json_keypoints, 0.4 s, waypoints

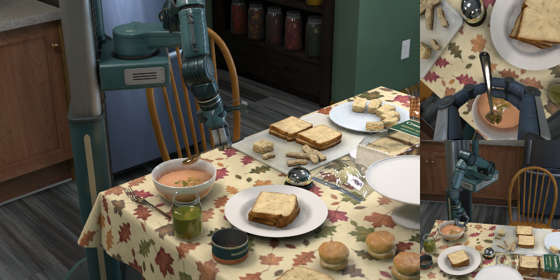R 284 -354 142, 30 4 -95, -22 -97 -11, 5, tips 0 -11 109, 10 8 109, -10 8 109. Camera 89 -2007 918, 8 91 -41, 99 -11 -3
{"arm": {"points": [247.3, -359.6, 256.5, 286.2, -342.4, 143.6, 280.8, -366.4, 140.8], "thumb": [0.0, -11.3, 108.6], "index": [9.7, 7.7, 108.8], "middle": [-9.7, 8.0, 108.9]}}

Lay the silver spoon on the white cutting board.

{"arm": {"points": [381.1, -253.3, 246.5, 386.1, -235.3, 127.6, 376.6, -252.9, 126.2], "thumb": [0.0, -7.8, 106.5], "index": [9.7, 4.1, 106.6], "middle": [-9.7, 5.5, 107.5]}}
